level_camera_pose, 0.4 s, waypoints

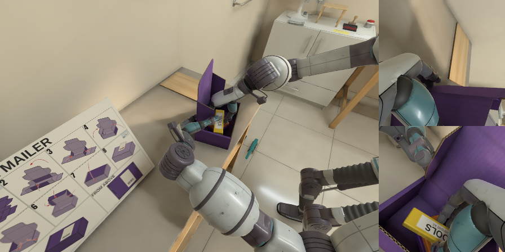R 142 560 557, 0 100 1, -99 0 15, 35, tips 21 30 153, 30 86 154, 6 85 154. L 70 506 503, 75 -1 66, 52 -61 -60, 119, tips 22 14 152, 30 -129 154, 6 -130 155. Base. Camera 1416, 2 74 68, 100 -2 0
R536640389500600501401500515035t500500500i500500500m500500500 L517627376575499566552439440119t500500500i500500500m500500500 B500500500

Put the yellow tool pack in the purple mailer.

R536640389499600501401499515037t500499500i500501500m500501500 L518626376575499567552439441119
